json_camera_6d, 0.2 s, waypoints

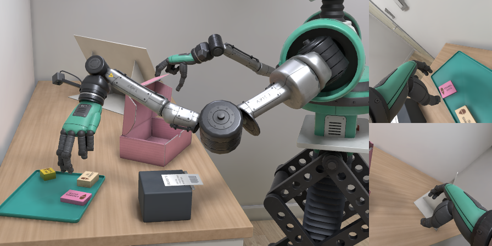R -59 -146 1671, -37 85 38, -90 -43 10, 66, tips 15 6 125, 24 87 126, 6 87 125, -10 40 66, -21 39 60. L -253 87 1071, -4 95 31, 26 -29 92, 69, tips 15 -5 124, 24 -89 125, 6 -89 125, -10 -40 66, -21 -39 59. Base. Camera 1403, 5 -95 -31
{"right": {"position": [-0.059, -0.146, 1.671], "rotation": [-0.250, 0.300, -0.921, -0.896, -0.432, 0.102], "gripper": 0.066, "thumb": [0.015, 0.006, 0.125], "index": [0.024, 0.087, 0.126], "middle": [0.006, 0.087, 0.125], "ring": [-0.010, 0.040, 0.066], "little": [-0.021, 0.039, 0.060]}, "left": {"position": [-0.253, 0.087, 1.071], "rotation": [-0.965, -0.113, 0.235, 0.258, -0.287, 0.923], "gripper": 0.069, "thumb": [0.015, -0.005, 0.124], "index": [0.024, -0.089, 0.125], "middle": [0.006, -0.089, 0.125], "ring": [-0.010, -0.040, 0.066], "little": [-0.021, -0.039, 0.059]}, "base": [0.000, 0.000, 0.000]}

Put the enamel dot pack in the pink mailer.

{"right": {"position": [-0.059, -0.146, 1.671], "rotation": [-0.250, 0.300, -0.921, -0.896, -0.432, 0.102], "gripper": 0.065, "thumb": [0.015, 0.006, 0.125], "index": [0.024, 0.086, 0.125], "middle": [0.006, 0.087, 0.125], "ring": [-0.010, 0.040, 0.066], "little": [-0.021, 0.039, 0.059]}, "left": {"position": [-0.258, 0.124, 1.090], "rotation": [-0.965, -0.112, 0.236, 0.258, -0.286, 0.923], "gripper": 0.069, "thumb": [0.015, -0.004, 0.124], "index": [0.024, -0.089, 0.125], "middle": [0.006, -0.089, 0.125], "ring": [-0.010, -0.040, 0.065], "little": [-0.021, -0.039, 0.060]}, "base": [0.000, 0.000, 0.000]}
